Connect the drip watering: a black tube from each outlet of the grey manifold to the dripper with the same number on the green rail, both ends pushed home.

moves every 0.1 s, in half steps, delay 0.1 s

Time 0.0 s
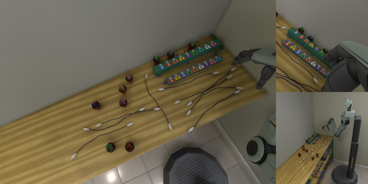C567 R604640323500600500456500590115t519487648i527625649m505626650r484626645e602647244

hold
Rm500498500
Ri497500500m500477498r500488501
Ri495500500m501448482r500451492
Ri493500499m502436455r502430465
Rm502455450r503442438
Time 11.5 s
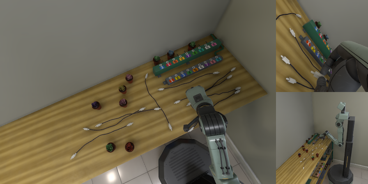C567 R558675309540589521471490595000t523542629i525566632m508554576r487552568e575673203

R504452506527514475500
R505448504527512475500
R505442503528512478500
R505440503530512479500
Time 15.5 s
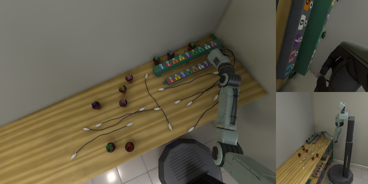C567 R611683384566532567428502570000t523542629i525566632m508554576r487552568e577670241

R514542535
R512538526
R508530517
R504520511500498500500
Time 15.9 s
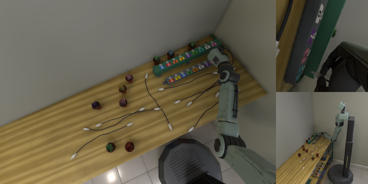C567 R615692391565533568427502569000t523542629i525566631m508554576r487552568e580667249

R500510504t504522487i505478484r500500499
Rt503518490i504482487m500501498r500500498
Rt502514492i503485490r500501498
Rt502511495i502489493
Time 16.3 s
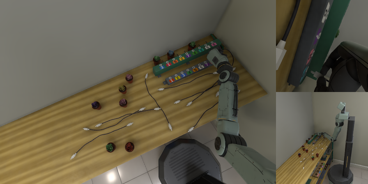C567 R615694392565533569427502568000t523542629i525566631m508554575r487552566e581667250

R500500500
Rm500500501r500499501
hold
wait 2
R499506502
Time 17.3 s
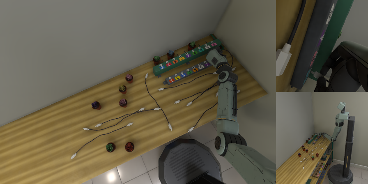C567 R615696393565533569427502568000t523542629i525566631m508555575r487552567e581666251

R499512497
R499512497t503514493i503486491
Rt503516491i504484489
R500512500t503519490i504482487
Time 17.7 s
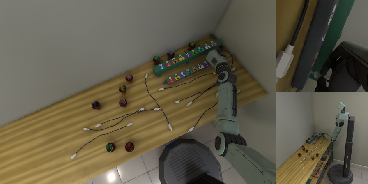C567 R615696393565533569427502568000t522542629i525566631m508555575r487552567e581666251

Rt504521488i505480485
Rt505524486i506477483
R500502500
R500492500
hold
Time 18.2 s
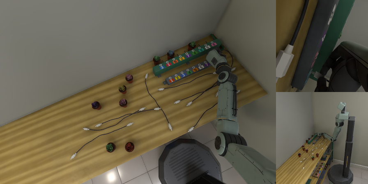C567 R615696393565533569427502568000t522542629i525566631m508555575r487552567e581666251

R500494500t504521488i505480485
Rt503517491i504484489m500500499r500501499
Rt502512494i503487492m500500498
Rt502511495i502489493m500500499
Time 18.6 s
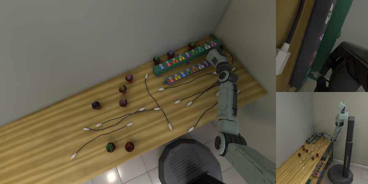C567 R615695393565533569427502568000t523542629i525566631m508555575r487552567e581666251

Rm500500501
hold
Rr500499501
R500502500
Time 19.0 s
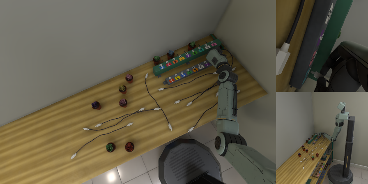C567 R615695393565533569427502568000t523542629i525566631m508555575r487553566e581666251

R500508500
R500510500
R500510500
R500510500t502513493i503487491
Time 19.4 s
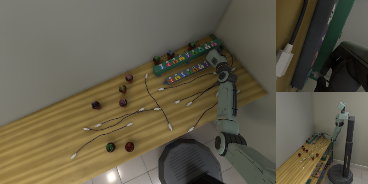C567 R615696393565533569427502568000t523542629i525566631m508555575r487552567e581666251

R500510500t503516492i504485490
Rt503518490i504482488
Rt504521488i505480486
Rt504524486i505478484
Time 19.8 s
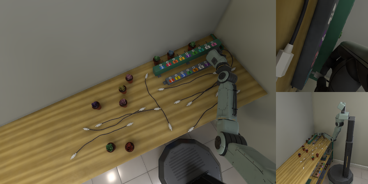C567 R615696393565533569427502568000t523542629i525566631m508555575r487552567e581666252

R500502500i505477483
R500492500
R500490500
Rt503520489i504481487
Rt503516492i503484490m500500498r500501498
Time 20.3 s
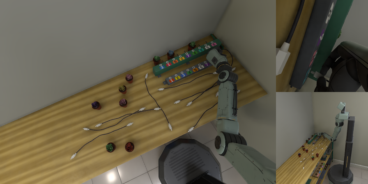C567 R615695393565533569427502568000t523542629i525566631m508555575r487552567e581666251

R500498500t502512494i502488492
Rt502511495i502489493m500500499r500501500
Rm500500501r500500501
hold
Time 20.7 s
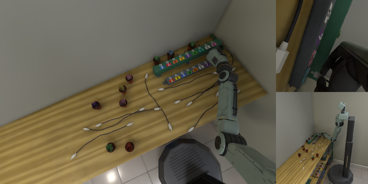C567 R615695393565533569427502568000t523542629i525566631m508555573r487553566e581666251

R500500496
R499504493
R498510495
R498512499
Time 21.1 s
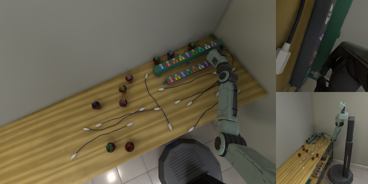C567 R615695392565533569427502568000t523542629i525566631m508555574r487552566e581666251

R500512500
R500510500
R500510500t502513493i503487491m500499501r500499501
Rt503516492i504485490
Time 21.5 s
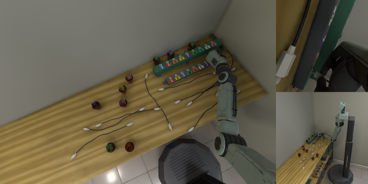C567 R615697392565533569427502568000t523542629i525566631m508555574r487552566e581666251

Rt503518490i504482488
Rt504521488i505480486
R499510497t504524486i505477484
R498516495i505477483
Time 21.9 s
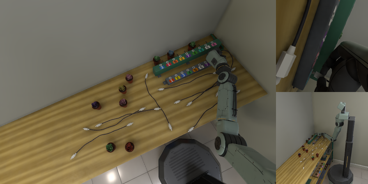C567 R615697392565533569427502568000t523542629i525566631m508554575r487551567e581666251

R498522495t504524485
R498526495i505477483
R499530493
R501534494
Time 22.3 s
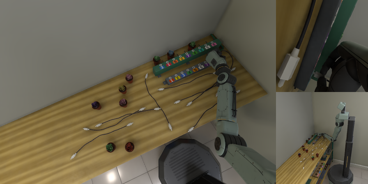C567 R615698392565532569427501568000t522542629i525567631m508554575r487551567e581666250

R501538494
R502542492
R502546492
hold
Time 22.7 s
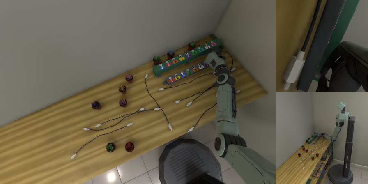C567 R615700392565532569427501568000t520543628i524568631m508554575r487551567e581666251

hold
R501522498
R500510500
R500502500
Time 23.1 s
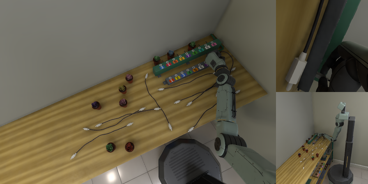C567 R615700392565533569427501568000t520543628i524567631m508554575r487551567e581667250

R500494500
R502494501
hold
hold
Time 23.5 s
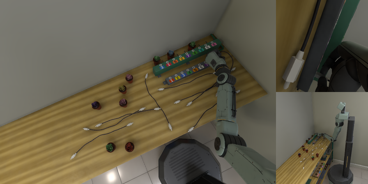C567 R615699392565533569427502568000t521543628i525567631m508554575r487551567e581667250

R502498501t502512494i503487493
R502500501t499500500i500499500
R500502500t499499500i499500500
Ri497501499
Rt500499500
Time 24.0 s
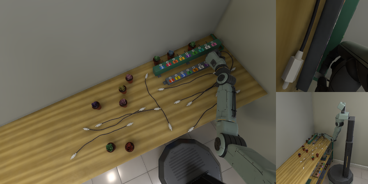C567 R615699392565533569427502568000t521542629i526568632m508554575r487551567e581667250

R500498500t500499500i499501500
R493490492t500495500i499505500m500500501r500500501
R484482483499500502500t500490501i498511499m500499506r500498506
R476474475497500505500t501491500m500498509r500497508
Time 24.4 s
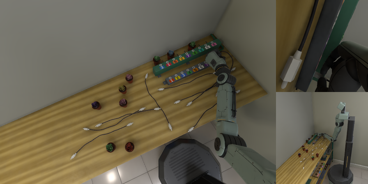C567 R614698391565533569427502568003t521540628i524570632m508554575r487551568e580667249

R472464471494502508500t501496500m500498509r500497508
R466454464489504515500t501501500i500501500m500500507r500499506
R461442457484508524500m500501505r500500504
R457438451480510528500t500501500
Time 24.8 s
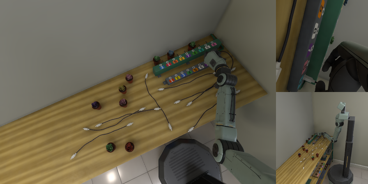C567 R608691385563541566427500569014t522533629i523580631m508551586r487548577e578669243

R455440450480510528500
R452452447479510530500m500500501r500500501
R449468445479508530500
R448484442479508530500
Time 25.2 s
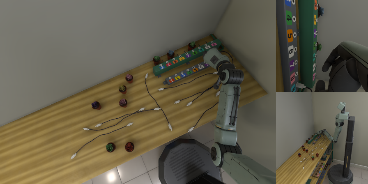C567 R597679373556562554433495574013t522534629i523579631m508552589r487548579e576670241

R444496440478510532500
R444506440478510532500
R446512441479508530500
R444514440477508529500
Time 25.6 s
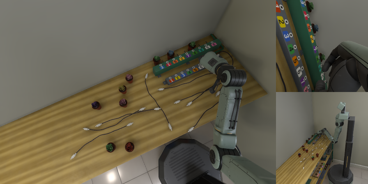C567 R585678359543581540440492579013t522534629i523579631m508552589r487548580e574671238

R444512440477508531500
R444512440478508532500
R444514440478508532500
R445514439478508532500
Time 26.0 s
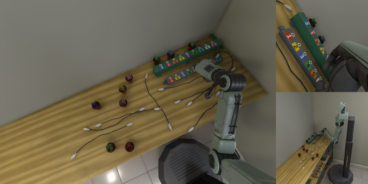C567 R572681345525594525447492584013t522534629i523579631m508552589r487548580e573672234

R447516439478508532500
R448526442477508531500
R449536445477508529500
R455548450480508528500
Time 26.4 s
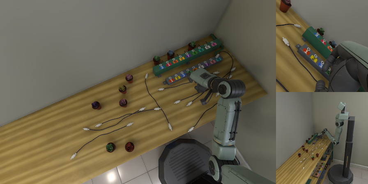C567 R560686331504600508454495589013t522534629i523579631m508552589r487548580e572673228

R462554458483508527500
R472550469485506522500
R482542478488504516500
R487536485492504512500
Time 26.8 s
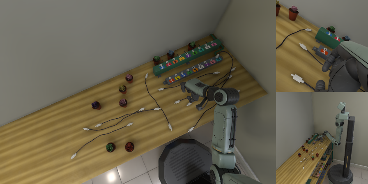C567 R551696321485599495460498592013t522534629i523579631m508552589r487548580e572674219

R490526489496502509500
R494514493497500505500
hold
hold
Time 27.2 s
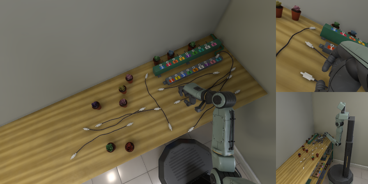C567 R548702318478597491461500592013t522534629i523579631m508552589r487548580e572674216

R486512498500502500500
R470522493
R469528490500502500500
R477528493500502500500t500501500i500498500
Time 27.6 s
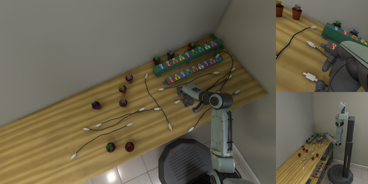C567 R545705318477597491462500593013t522534629i523579631m508552589r487548580e571674214

R486528496t500505500i501495500
R494524499i501495500
Ri501495500
R500502500i500495500
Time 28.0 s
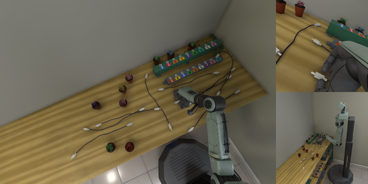C567 R541711317478597491463500593007t522537629i524575631m508552589r487548580e571674212

Rt500501500i500495500
Rt500502500i500495500
Rt500502500i501495500
Rt500504500i501495500
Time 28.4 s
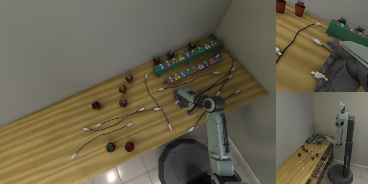C567 R541711317477597491463500593002t522539629i524569631m508552589r487548580e571674211

Rt500502499i500497498
Rt500503498i500497497m500500498r500500498
Rt501505497i501495497m500500497r500500497
Rm500500497
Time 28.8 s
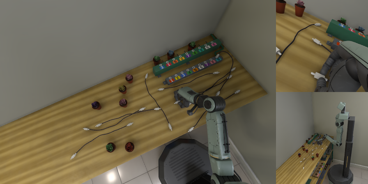C567 R541711317477597491463500593000t522540629i525567630m508552589r487548579e571674211

Rm500500497r500501498
Rt500506498i501495498r500501498
Ri501494497m500500498r500501498
hold
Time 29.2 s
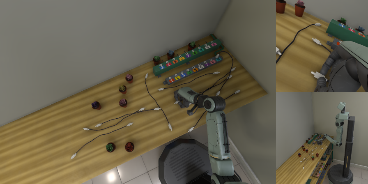C567 R541711317477597491463500593000t523541628i525567631m508552585r487549576e571674211

Rt501507497i501493496m500500498r500500498
hold
Rt501509497i501492496
hold
Rt501510496i502491495m500500499r500500499
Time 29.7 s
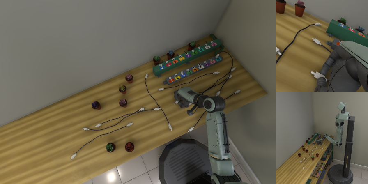C567 R541711317477597491463500593000t523541628i525567631m508553583r487549574e571674211

hold
Rt501510495i502489494m500500498r500501498
Rt501511495
Rm500501497r500501498
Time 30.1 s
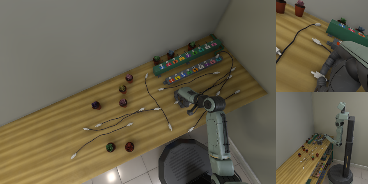C567 R541711317477597491463500593000t523542629i525567631m508553581r487550572e571674211

Rt501508496i502491495m500500497r500501497
Rm500500497
Rt501510495i502490494m500501497r500501498
R500494500t501511495i502489494
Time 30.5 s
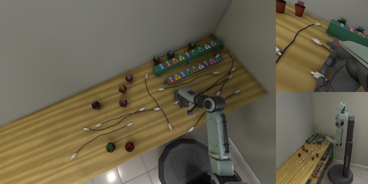C567 R541711317477597491463500593000t523542629i525567631m508553578r487551569e571674211

R500488500i502488494r500500499
R499480502503502499500
R499474502504502495500t501512494
R502466501507504494500
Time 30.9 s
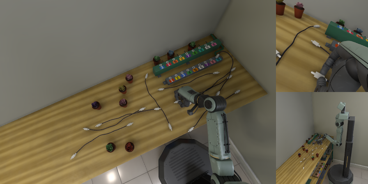C567 R541708317478597492464499593000t523542629i525566631m508554576r487551568e571674212

R504460502511504492500
R504452502511506490500
R502446501515508487500
R504440502518508484500t501513493i503487492
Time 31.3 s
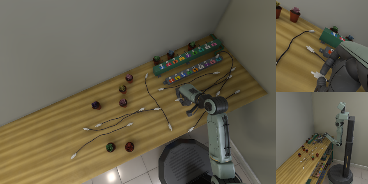C567 R542698318485599501468494594000t523542629i525566631m508554576r487551568e572674210

R505436503521508483500t501515492i503485490
R505434503523510480500t502518490i503483488
R505434503525512479500t503520489i501481487
R505434504528512478500i503480486
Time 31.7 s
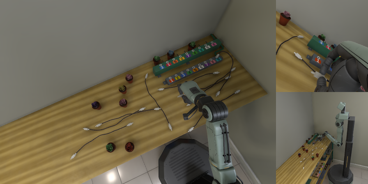C567 R544684319500598518473482595000t523542629i525566631m508554576r487551568e572674208

R505436504528514478500t503521488
R505438503526514477500m500500501
R505438503526512477500t503522487i505479485
R505438504529512476500
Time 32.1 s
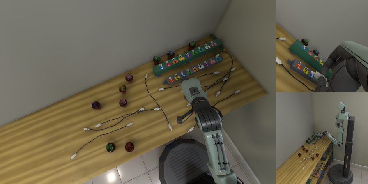C567 R546669321518591538478467592000t523542629i525566632m508554577r487551568e574674206

R505438504529514476500
R505438504528514478500t503523486i505478484
R506440505528512478500
R506442505527512475500t503524486i505477483m500500499
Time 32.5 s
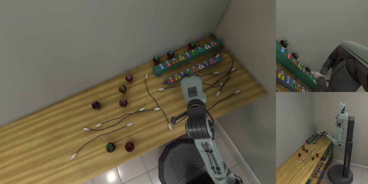C567 R548655322537576553480451585000t523542629i525566632m508554577r487551568e575674207

R505440504527514475500
R505440504529514476500
R506440505529512476500
R506438505526512477500
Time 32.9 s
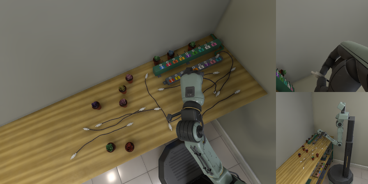C567 R550640324555555563478437575000t523542629i525566632m508554576r487551568e575674209

R506438507526514477500t503522487i505478484
R507440508527514475500t503523486
R510440511527512475500t503524485i505477482
R517446515522510477500
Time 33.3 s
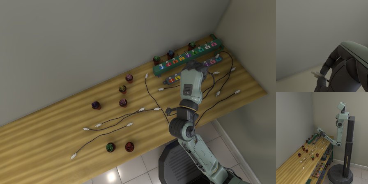C567 R552625325569531565473428564000t523542629i525566632m508554576r487551568e572674213

R527452522517510477500
R535458530511508476500
R540464537507508477500t503522487i505479484
R549472541500506476500t503524486i505477483
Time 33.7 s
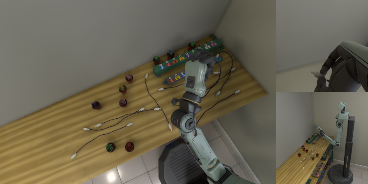C567 R559614331577511562464427558000t523542629i525566632m508554576r487551568e570674216

R554482545496504476500
R556498546491504478500
R556514546485502480500
R552530544480500482500
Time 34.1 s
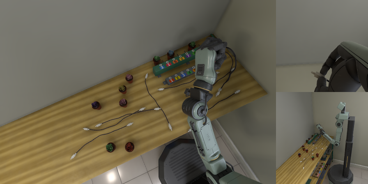C567 R571611341581500559455437563000t523542629i525566632m508554576r487551568e569674219

R547546540476502484500
R541560535473502487500
R533568529472500489500
R526576525473498492500
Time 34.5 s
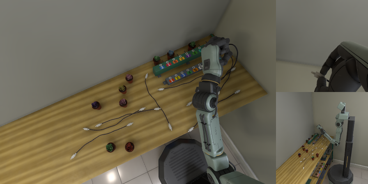C567 R581622349582501557449455573000t523542629i525566632m508554576r487551568e569674220

R519580525474498494500
R516584527473500496500
R514584531474500499500
R514578540476500500500
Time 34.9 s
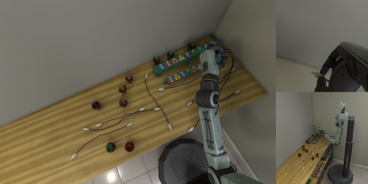C567 R585640355582509557447473580000t523542629i525566632m508554576r487551568e570674220

R517572548478500501500
R523562559479498501500
R527556568480498504500
R530548576482498505500
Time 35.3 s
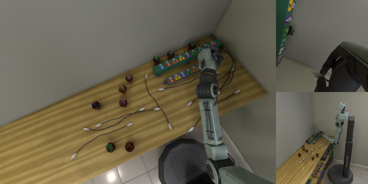C567 R590656367582518555447486584000t523542629i525566632m508554576r487551568e570673227

R533544584483498503500
R536538592485498504500
R537536595487500505500
R536540592489500504500
